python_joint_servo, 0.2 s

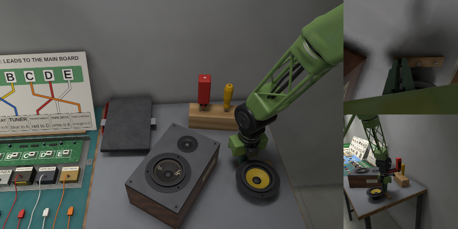R joints 7 37 122 1 21 -164, 715 -77 12, 0 1 -100, -40 -92 0, 8. Torso joints 565. Base. Camera 423 446 840, 55 -42 -72, -63 -78 -2
arm.servo_j([0.119, 0.645, 2.131, 0.016, 0.369, -2.860])
arm.gripper.move(0.008)
torso.move(0.565)
base.move(0.000, 0.000, 0.000)

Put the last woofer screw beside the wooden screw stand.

arm.servo_j([0.119, 0.651, 2.133, 0.016, 0.362, -2.860])
arm.gripper.move(0.000)
